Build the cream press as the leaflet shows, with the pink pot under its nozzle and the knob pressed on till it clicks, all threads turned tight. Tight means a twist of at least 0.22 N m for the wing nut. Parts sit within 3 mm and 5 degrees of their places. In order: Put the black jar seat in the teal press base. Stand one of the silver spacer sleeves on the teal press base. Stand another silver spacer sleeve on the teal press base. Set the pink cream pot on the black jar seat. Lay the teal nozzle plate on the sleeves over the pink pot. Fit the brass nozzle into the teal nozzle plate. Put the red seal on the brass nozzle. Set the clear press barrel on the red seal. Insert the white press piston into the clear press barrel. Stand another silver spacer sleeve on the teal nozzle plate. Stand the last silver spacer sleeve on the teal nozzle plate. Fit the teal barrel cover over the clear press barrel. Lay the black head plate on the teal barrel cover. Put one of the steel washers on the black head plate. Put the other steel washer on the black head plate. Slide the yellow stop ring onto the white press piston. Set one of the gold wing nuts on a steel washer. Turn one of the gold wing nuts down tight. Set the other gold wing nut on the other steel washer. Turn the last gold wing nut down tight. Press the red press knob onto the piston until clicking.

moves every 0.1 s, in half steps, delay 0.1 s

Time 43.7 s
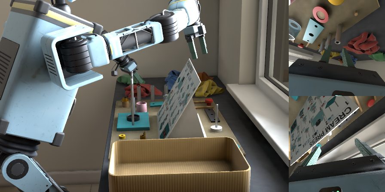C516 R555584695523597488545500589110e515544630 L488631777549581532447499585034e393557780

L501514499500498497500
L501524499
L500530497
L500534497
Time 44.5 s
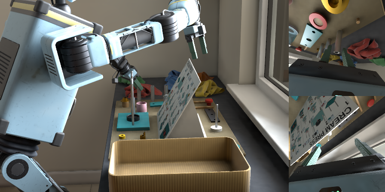C516 R555584695523597488545500590110e515544630 L488641777550580532447499585034e395563779

hold
hold
L500500500500500500477
hold
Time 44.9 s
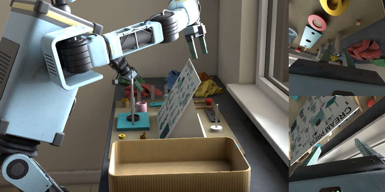C516 R555584695523597488545500590110e515544630 L488641777550580532447499585033e395563779

hold
hold
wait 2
L499488499500500500490
L499474499
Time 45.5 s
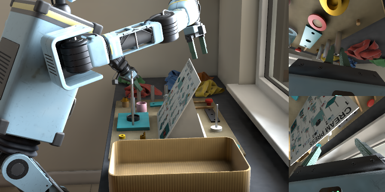C516 R555584695523597488545500589110e515544630 L488641777550580533447499585018e395562779

L502452493
L503438483500502500500e496464501
L508430462500512500500
L512430441501522501500
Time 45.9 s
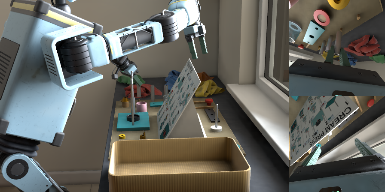C516 R555584695523597488545500589110e515545630 L489630774551580532448499585018e393556780

L517428425500528500500
L517434417500530500500
L518434415500528500500
L518434413499528501500
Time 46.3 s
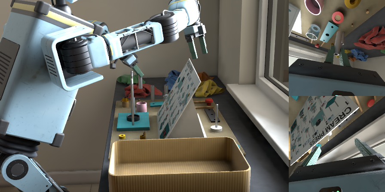C516 R555584695523597488545500589110e515545630 L493615758556580521466499594018e396549778

Re500500500 L518434413499530501500e526458486
L515436413500530500500e524456485
L514436411499528499500e527458482
L508442408500530500500
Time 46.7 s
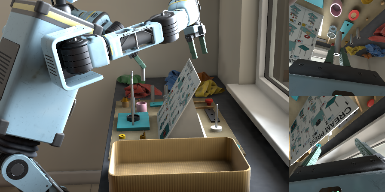C516 R555584695523597488545500589110e515545630 L496601739559580508487499599018e402540775

L503444405500530500500
L493458401500530500500
L484460398499528499500
L477468396499528499500
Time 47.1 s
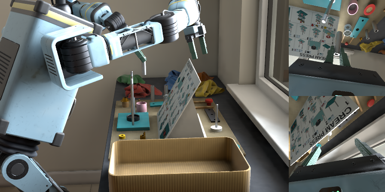C516 R555584695523597488545500589110e515545630 L497590718560580495510499600018e408534771

L473474398500528500500e530474476
L470478398500528500500e531470472
L467478398499528501500e534474469
L466480399499528501500e536476468
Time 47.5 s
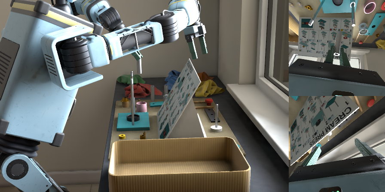C516 R555584695523597488545500589110e515545630 L491584695558580483530499595018e415528765

L470488412500526500500e534482469
L475498429500522500500e530488474
L484506457
L493506479500504500500
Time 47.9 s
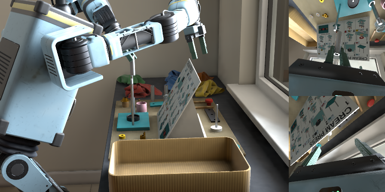C516 R555584695523597488545500589110e515545630 L485582677553580473546499589018e421525759

L497506491
hold
hold
hold
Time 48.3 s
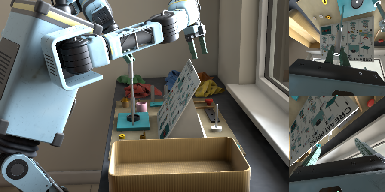C516 R555584695523597488545500590110e515545630 L485583676553580473547499588018e422525759

L501502501500502500500
L501506501500502503500
L501510501
L500510500
L499510499
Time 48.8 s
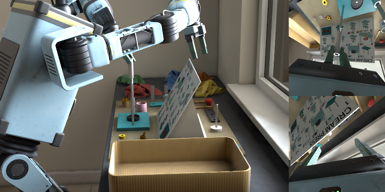C516 R555584695523597488545500590110e515545630 L485585676552581472547500588018e423526759

L499506501
L499504501
hold
hold
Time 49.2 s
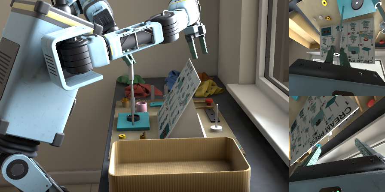C516 R555584695523597488545500589110e515545630 L485586676552581472547500588018e423527759

L500500500
L500502500
L500518500
L499538501
L499560501
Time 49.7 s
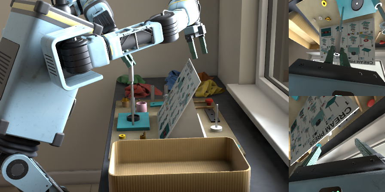C516 R555584695523597488545500589110e515545630 L485590676552581472547500588018e424529759

L499578501
L499586501e525550500
L499586501
L499586501
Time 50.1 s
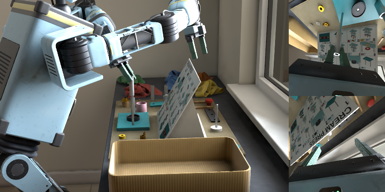C516 R555584695523597488545500590110e515545630 L485607676552581472547500588018e430540760

L499588501
L499588501
L499584501
L499576501
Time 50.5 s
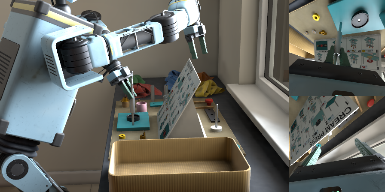C516 R555584695523597488545500590110e515545630 L485626676552581472547500588018e433556760

L499566501
L499544501e503530497
L499522501e501512499
Le500502500
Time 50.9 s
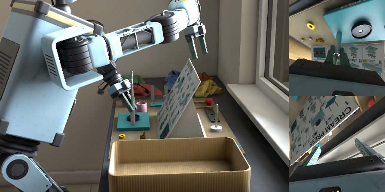C516 R555584695523597488545500590110e515545630 L485636676552581473547499588018e434564759

L499502501500500500500
hold
hold
L499502501500500500513
hold
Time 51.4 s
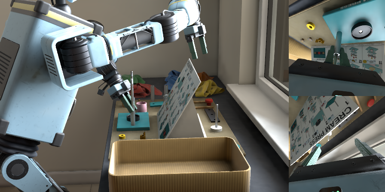C516 R555584695523597488545500589110e515545630 L485637676552581473547499588025e434564759

hold
hold
L499494501
L493486504
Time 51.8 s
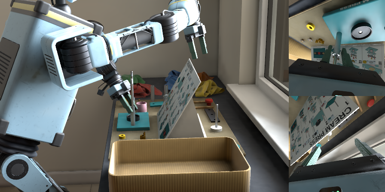C516 R555584695523597488545500590110e515545630 L485636676552581473547499588031e434564759

L484474513
L473462521
L467462538501496501504
L467474558501490504500
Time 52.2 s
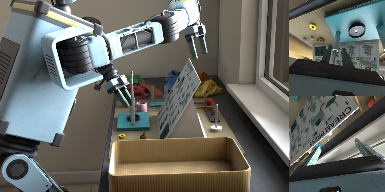C516 R555584695523597488545500590110e515545630 L480629681552581474546499589033e428558764

L466492577501486507506e434476542
L469506592503482509500e424480546
L470512596503480509505e420488541
L472516597503480509500e418494536
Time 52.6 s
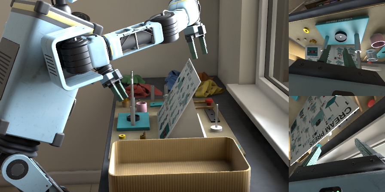C516 R555584695523597488545500590110e515545630 L473630700551584481535500594044e412554773

L479518599504478510506e425492529
L492518600504476510500e439488520
L512518592504476510505
L537516581503476511500
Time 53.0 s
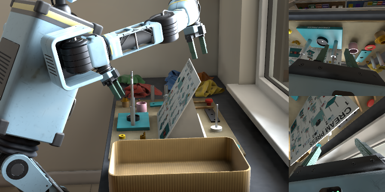C516 R555585695523597488545501589110e515545630 L470634721547588491519500598055e399553778

L563512567503476511505
L580514551503478511500
L582516535503480509503
L570520526501484507500e560502475
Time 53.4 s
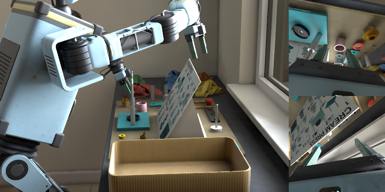C516 R555584695523597488545500589110e515545630 L485637733540592500502499600063e409552775

L551522518501488504500
L528518509
L508514503
hold
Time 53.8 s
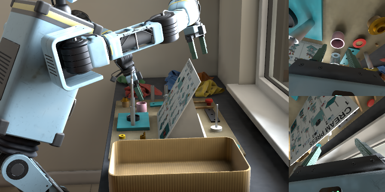C516 R555584695523597488545500590110e515545630 L492641735538592502497499600063e415553772

L500502500
hold
hold
L500506497
L500512497
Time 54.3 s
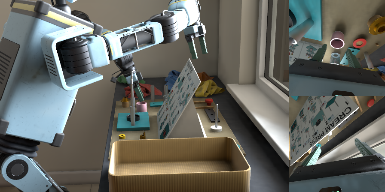C516 R555584695523597488545500590110e515545630 L492641735538592502497499600063e415554772

L501522499
L500530500
L500532500
L500530500
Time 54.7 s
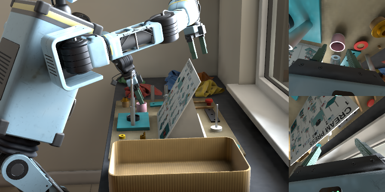C516 R555584695523597488545500590110e515545630 L492646735538592502497499600063e417557771

L501524499
L500516500
L500506500
L500502500
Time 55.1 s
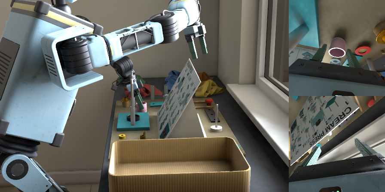C516 R555584695523597488545500590110e515545630 L493651735538592502497499600063e417560771

hold
L500500500500500500482
hold
hold
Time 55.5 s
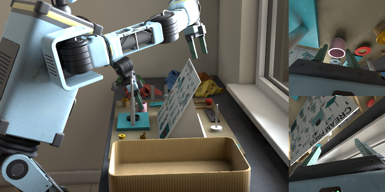C516 R555584695523597488545500589110e515545630 L492651735538592502497499600048e417560771

hold
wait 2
L497490500
L492476497
L475462491
